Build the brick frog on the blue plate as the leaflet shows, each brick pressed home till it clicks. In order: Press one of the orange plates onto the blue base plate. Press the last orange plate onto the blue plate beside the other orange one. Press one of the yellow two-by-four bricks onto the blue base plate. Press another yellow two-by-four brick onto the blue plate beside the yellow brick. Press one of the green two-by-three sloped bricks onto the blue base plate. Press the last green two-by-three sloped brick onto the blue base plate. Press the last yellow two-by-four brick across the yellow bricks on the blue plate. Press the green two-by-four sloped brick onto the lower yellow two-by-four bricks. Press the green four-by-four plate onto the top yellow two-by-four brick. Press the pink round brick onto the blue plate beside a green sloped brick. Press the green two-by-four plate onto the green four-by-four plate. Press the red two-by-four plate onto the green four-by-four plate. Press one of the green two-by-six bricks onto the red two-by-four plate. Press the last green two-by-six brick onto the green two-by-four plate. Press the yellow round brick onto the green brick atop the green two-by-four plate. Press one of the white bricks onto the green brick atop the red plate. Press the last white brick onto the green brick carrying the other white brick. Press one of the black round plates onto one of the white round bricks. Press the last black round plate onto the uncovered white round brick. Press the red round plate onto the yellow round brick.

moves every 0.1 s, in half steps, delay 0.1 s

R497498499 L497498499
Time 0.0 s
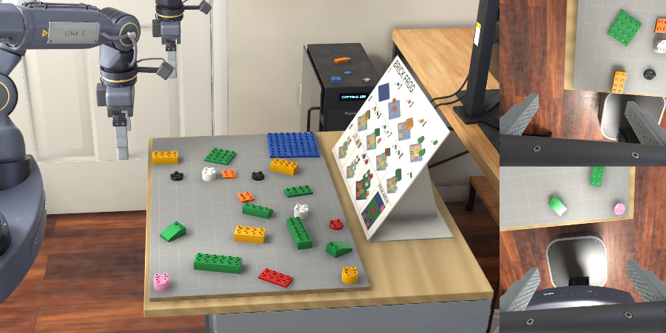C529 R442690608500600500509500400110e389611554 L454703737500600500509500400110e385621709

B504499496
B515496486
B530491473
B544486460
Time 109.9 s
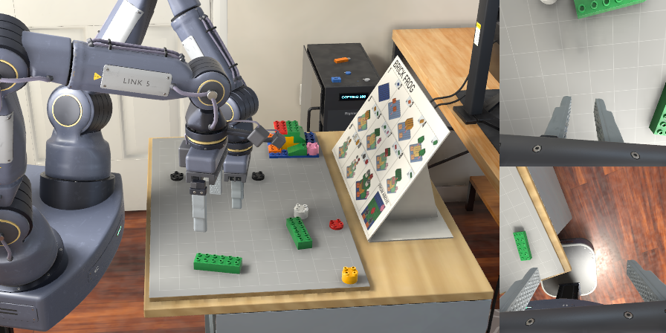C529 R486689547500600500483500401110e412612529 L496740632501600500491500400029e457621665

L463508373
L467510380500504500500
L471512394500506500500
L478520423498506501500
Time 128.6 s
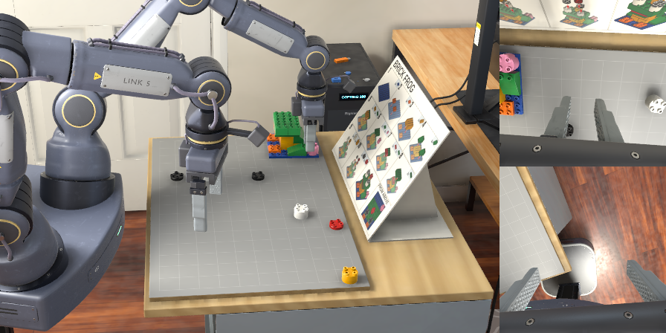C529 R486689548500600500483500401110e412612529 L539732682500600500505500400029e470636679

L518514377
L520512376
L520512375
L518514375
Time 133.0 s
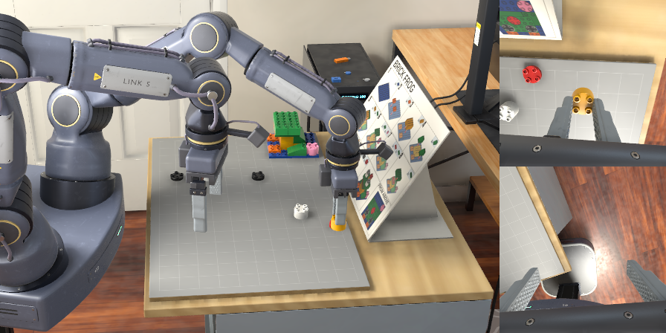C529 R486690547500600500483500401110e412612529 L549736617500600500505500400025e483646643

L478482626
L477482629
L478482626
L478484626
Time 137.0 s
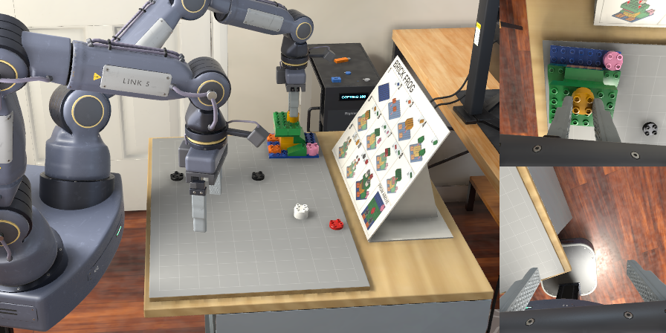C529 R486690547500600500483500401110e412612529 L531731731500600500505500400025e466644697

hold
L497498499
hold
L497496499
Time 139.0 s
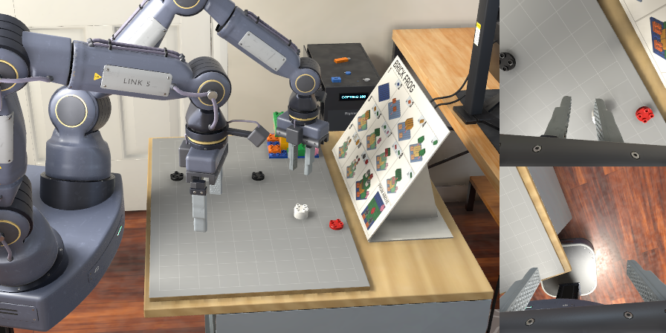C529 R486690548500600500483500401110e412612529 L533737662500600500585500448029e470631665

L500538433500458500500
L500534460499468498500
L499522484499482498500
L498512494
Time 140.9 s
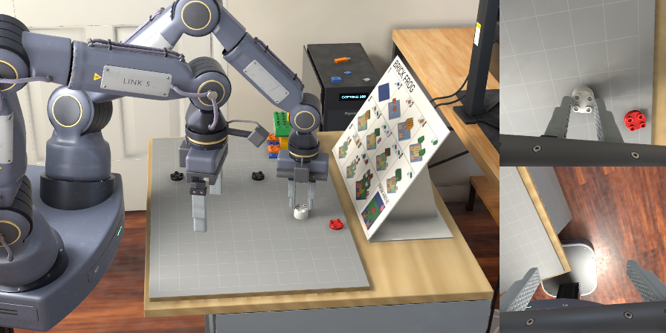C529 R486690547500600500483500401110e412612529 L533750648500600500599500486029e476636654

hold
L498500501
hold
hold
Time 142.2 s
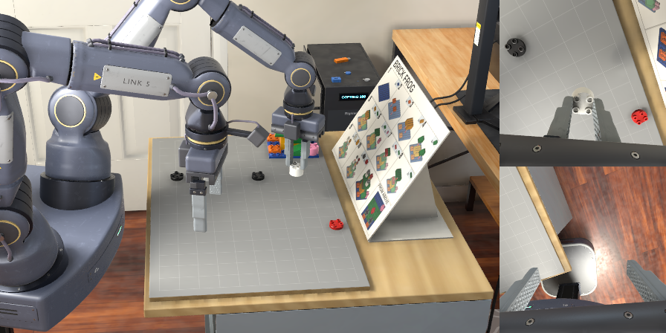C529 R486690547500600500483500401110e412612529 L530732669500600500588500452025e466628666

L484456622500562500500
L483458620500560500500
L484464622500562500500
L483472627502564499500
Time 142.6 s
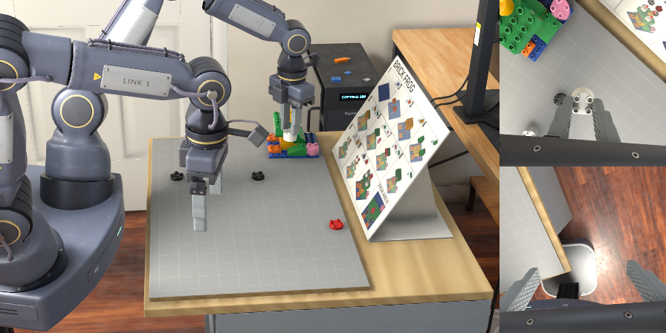C529 R486689548500600500483500401110e412612529 L527723694500600500559500419025e460627679

L484482622502564499500
L484494610500562500500
L488510581500552500500
L492518555500540500500
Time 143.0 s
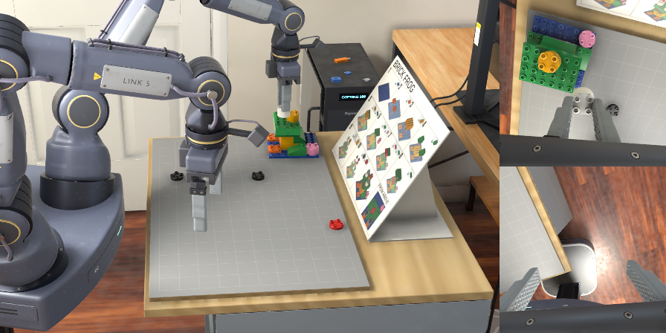C529 R486689548500600500483500401110e412612529 L524720718500600500518500402025e457630689

L497518524502522499500
L498510507
hold
hold
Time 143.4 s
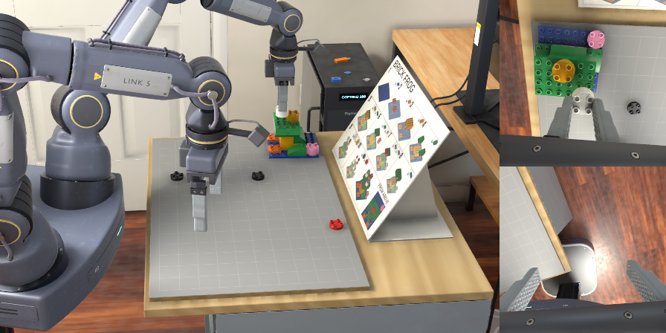C529 R486689548500600500483500401110e412612529 L523724723500600500505500400025e458633693

hold
hold
hold
L497498497
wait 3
L499520498
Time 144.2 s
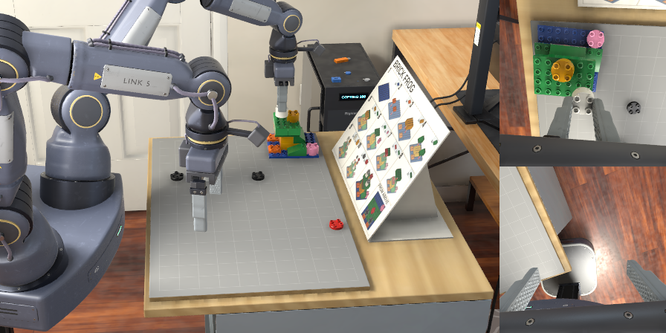C529 R486689548500600500483500401110e412612529 L523724723500600500505500400025e458633692

L499540498
L497538499
L497518499
L497512499
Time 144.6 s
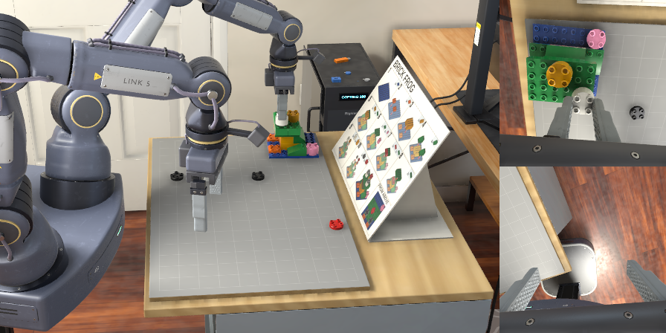C529 R486690548500600500483500401110e412612529 L523730723499600500505500400025e460635693

L497516499
L497516499
hold
hold
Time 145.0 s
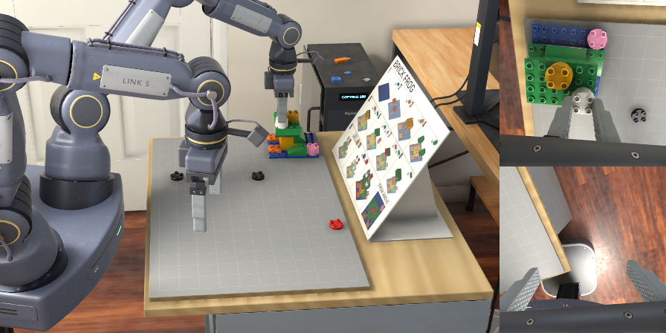C529 R486689547500600500483500401110e412612529 L523731723500600500505500400025e461636694

L497504499500500500510
L497500499500500500509
L497498499
hold
hold
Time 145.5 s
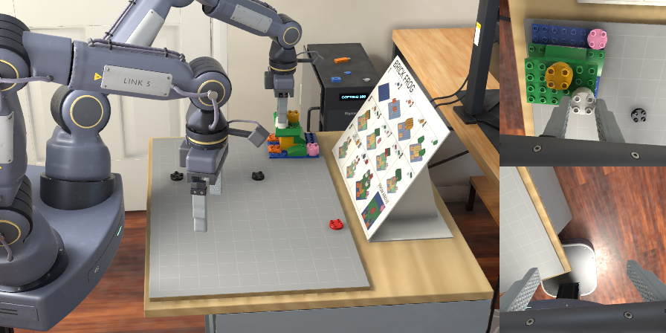C529 R486690548500600500483500401110e412612529 L523731723500600500505500400034e460636693

L497496499
L492480494
L481466487500500500495
L456464467500502500500
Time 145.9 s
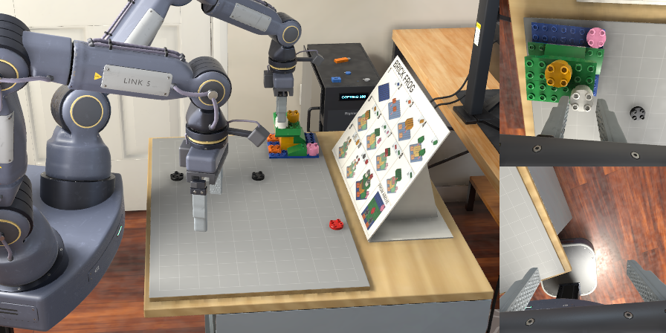C529 R486689548500600500483500401110e412612529 L522729722500600500505500400029e460635693

L432474450500504500500
L415488436500506500500
L410502432500506500500
L412520433500508500500
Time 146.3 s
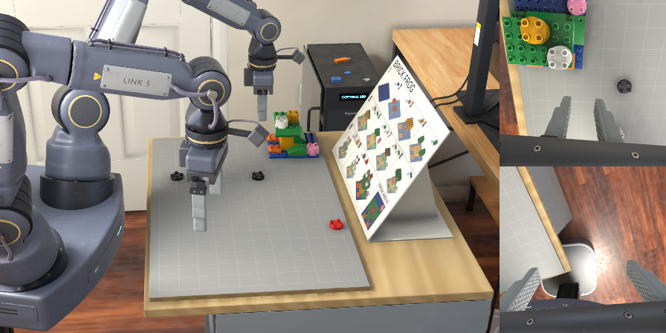C529 R486689548500600500483500401110e412612529 L509725712500600500502500400029e449625689

L413534435498508501500
L414546439498508501500
L416552440498506501500
L424554444500506500500
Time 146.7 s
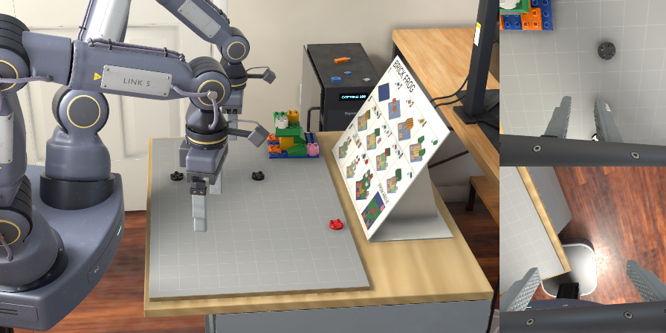C529 R486689548500600500483500401110e412612529 L491733699500600500496500400029e438619686

L436552451500508500500
L451548463
L471538480500504500500
L487524492
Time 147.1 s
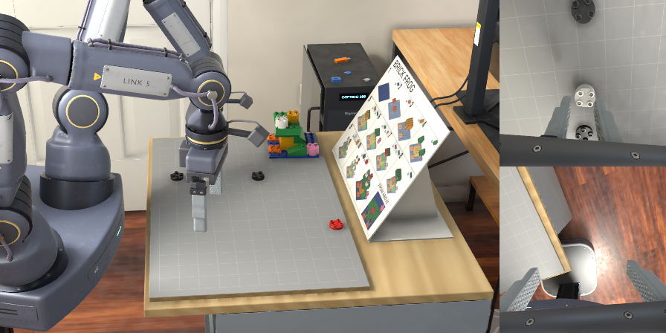C529 R486689547500600500483500401110e412612529 L479744690500600500492500400029e438618685

L495512497
L497504499
hold
hold
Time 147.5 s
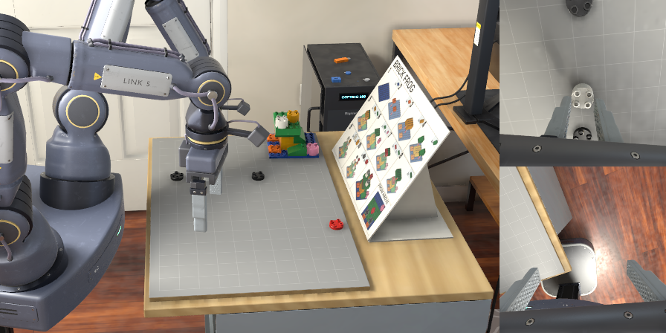C529 R486690548500600500483500401110e412612529 L478747689500600500492500400029e441619686

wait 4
L498500501
hold
hold
L500498500
hold
L500506500
L497514499
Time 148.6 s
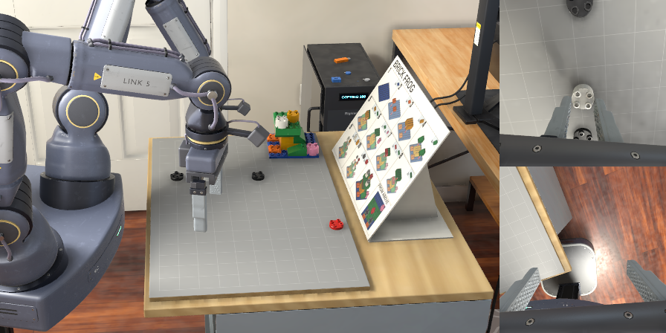C529 R486690548500600500483500401110e412612529 L479747689500600500492500400029e441619686

L498518501500498500500
L498514501
L498508501
L497502499500500500500
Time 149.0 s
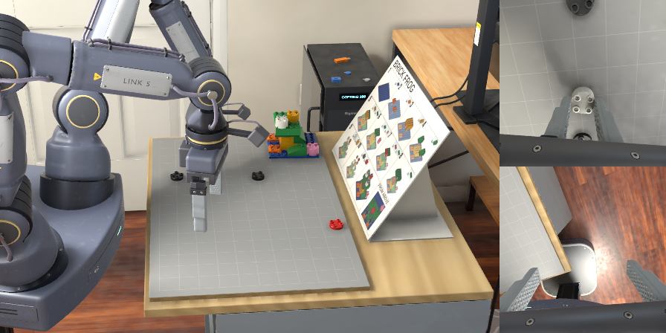C529 R486690548500600500483500401110e412612529 L479750689500600500492500400029e444621686

hold
L497500499500500500471
hold
hold
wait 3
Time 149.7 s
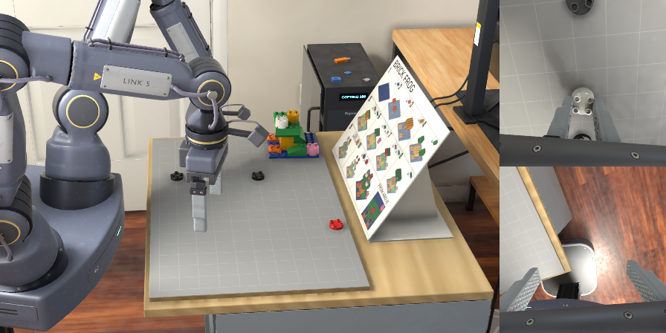C529 R486690548500600500483500401110e412612529 L479750689500600500492500400025e444621686

L498496501
L498476501
L501452504
L515432516
L532422536500498500500
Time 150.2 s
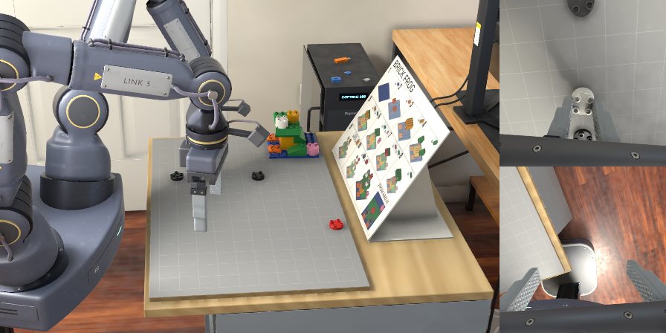C529 R486690548500600500483500401110e412612529 L479746690500600500493500400025e440619686

L551428557500496500500
L562440571501494502500
L571442579500494500500
L571444581500494500500
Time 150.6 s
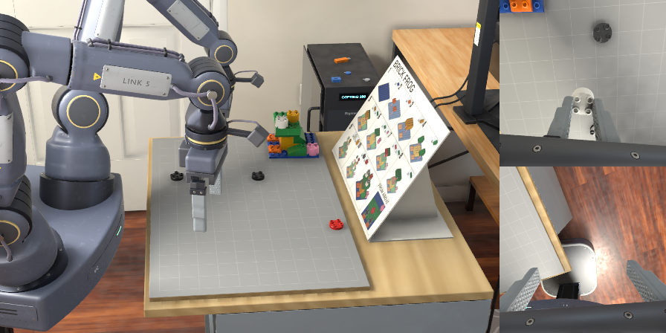C529 R486689547500600500483500401110e412612529 L488732700500600500495500400025e435617685

L569452581500494500500
L572460582500494500500
L572474584502494499500
L575486586502494499500
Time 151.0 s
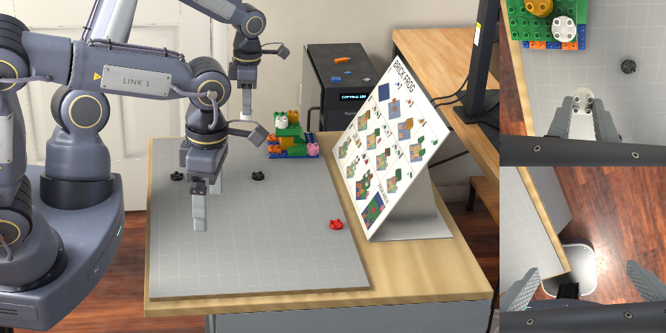C529 R486689548500600500483500401110e412612529 L503722717499600499499499400025e443622689

L572494582501494497500
L566500576501494497500
L549510556
L532518536502498499500
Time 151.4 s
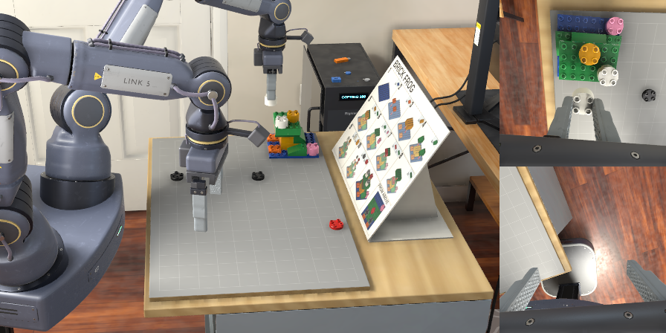C529 R486690548500600500483500401110e412612529 L518720734500600499504499400025e456633695

L514516517
L503508503
hold
hold
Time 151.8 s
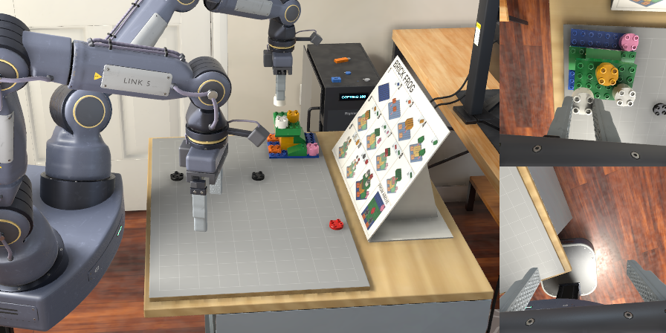C529 R486689548500600500483500401110e412612529 L523724739500600500504500400025e461639698

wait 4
L497496499
hold
hold
hold
L497522497500498500500
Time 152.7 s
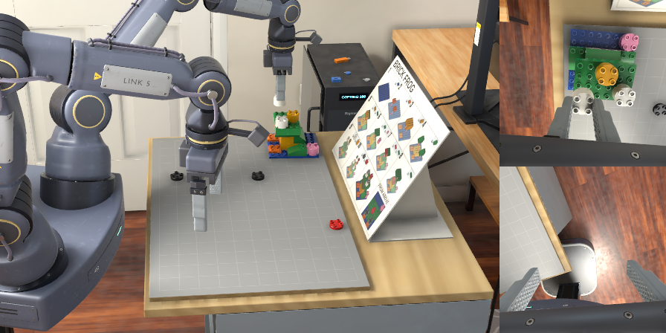C529 R486689548500600500483500401110e412612529 L523723739500600500504500400025e461639698

L499542496
L497538499
L497518499
L497512499e499508509
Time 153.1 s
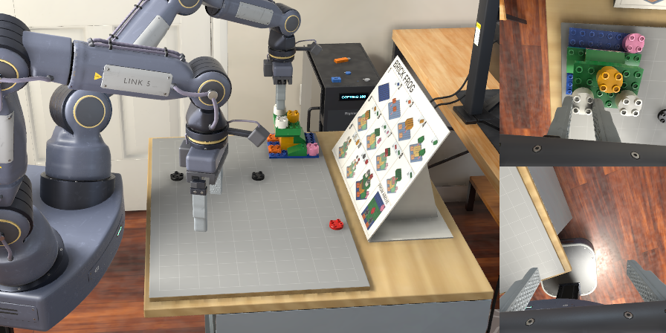C529 R486690548500600500483500401110e412612529 L523730739499600500505500400025e462641698

L497516499
L497516499
hold
hold
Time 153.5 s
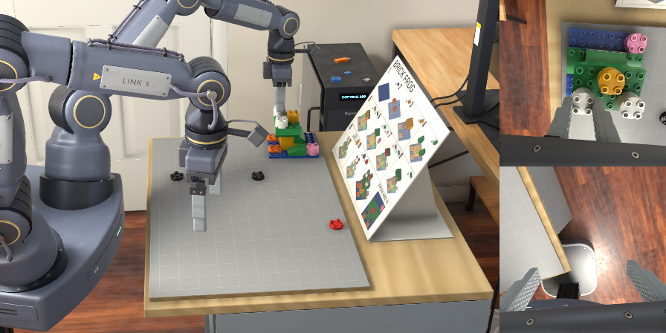C529 R486690547500600500483500401110e412612529 L523731739500600500506500400025e462642699

L497504499500500500510
L497500499500500500509
L497498499
hold
L499498496
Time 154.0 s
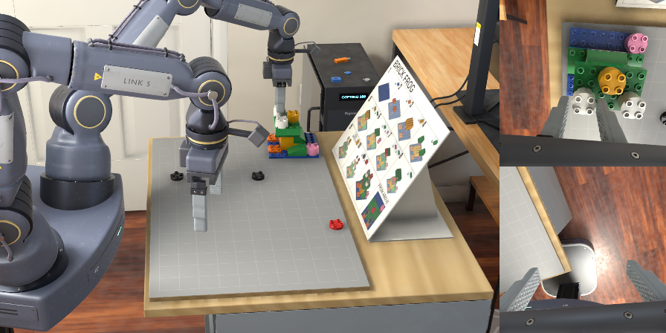C529 R486690548500600500483500401110e412612529 L523731739500600500506500400034e462642699

L497494497
L491478492
L478464484500502500495
L450464461500508500500
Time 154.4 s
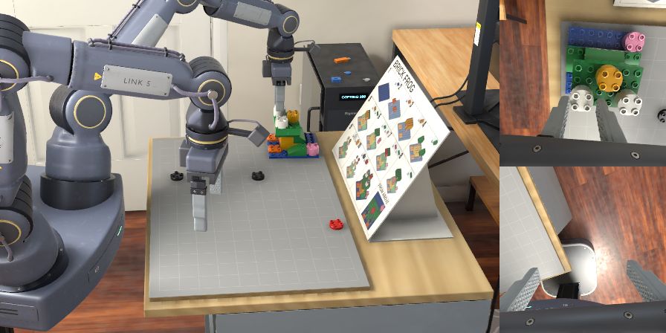C529 R486689548500600500483500401110e412612529 L522729738500600500505500400029e461641699

L423474440500514500500
L403488425500520500500
L398498421500526500500
L397510419498530501500
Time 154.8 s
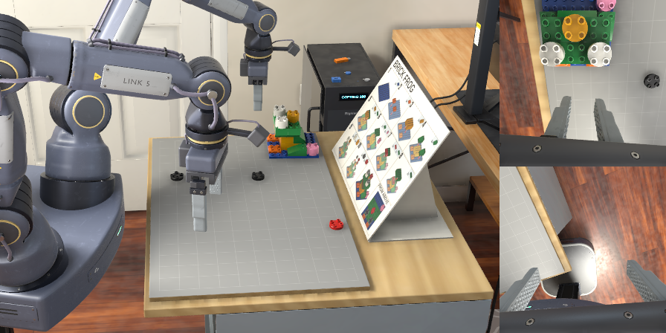C529 R486689548500600500483500401110e412612529 L506725726500600501494501400029e449628694

L398520421498530501500
L398532421498530501500
L400538420500530500500
L403542423501528502500
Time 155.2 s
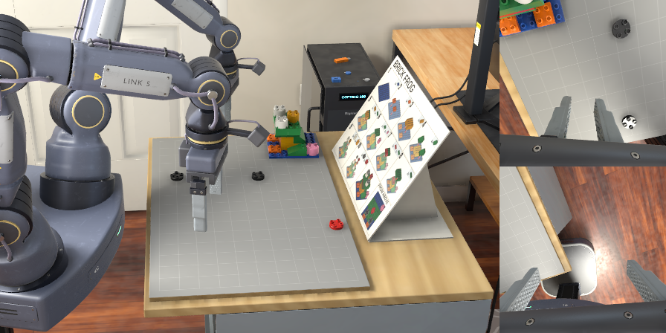C529 R486689548500600500483500401110e412612529 L485730709501600500472500404029e434618688

L403544425499528503500
L409544430498528501500
L417542436500528500500
L437540453500524500500
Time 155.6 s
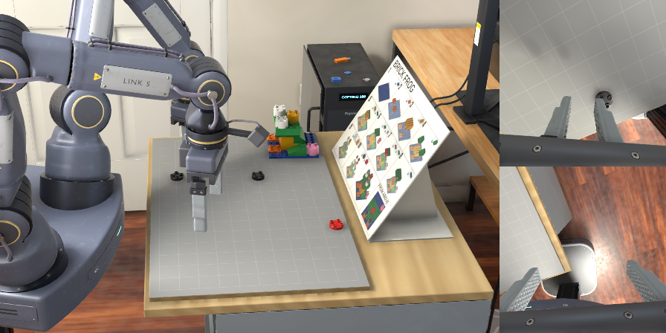C529 R486689548500600500483500401110e412612529 L466740694500600500453500412029e426615685

L464536471498518501500
L482526489498510501500
L492514496
hold
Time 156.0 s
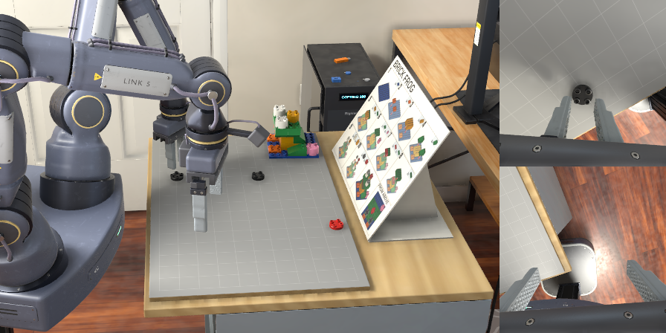C529 R486690548500600500483500401110e412612529 L459746689500600500444500417029e428616686

hold
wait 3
L498500501
L499500503
hold
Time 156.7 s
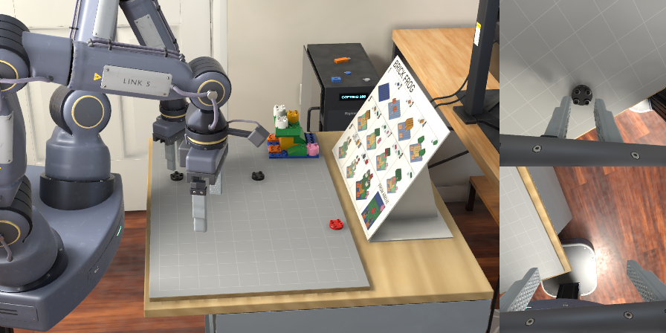C529 R486690547500600500483500401110e412612529 L459747689500600499444500417029e429616686

hold
hold
L497510499502500499500
L496522499
L496526499
